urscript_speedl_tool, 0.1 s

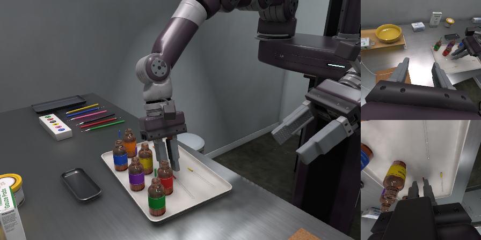R -28 369 579, 15 95 -28, 88 0 47, 17. L 180 226 422, -78 59 -23, -26 3 97, 60. Camera 1252, 0 40 92, 100 1 0

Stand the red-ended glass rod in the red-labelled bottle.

speedl(in_tool([-0.013, 0.010, 0.013, 0.00, 0.00, 0.00]), a=5) # right
rq_move(210) # right
speedl(in_tool([0.000, 0.000, 0.000, 0.00, 0.00, 0.00]), a=5) # left
rq_move(93) # left
